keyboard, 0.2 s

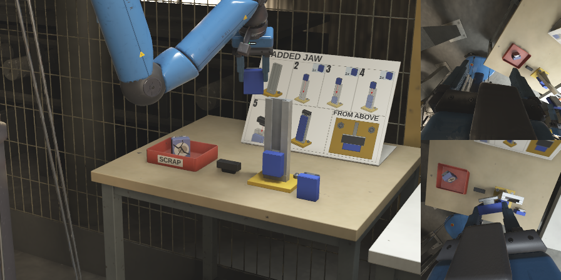R 105 374 1668, 6 92 39, 100 -2 -9, 48. L -257 281 1963, 0 100 0, 99 0 -17, 94. Base. Camera 1460, 0 31 95, 100 0 0

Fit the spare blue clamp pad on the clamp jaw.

R> d21 r3 s7 k1 e9 x11
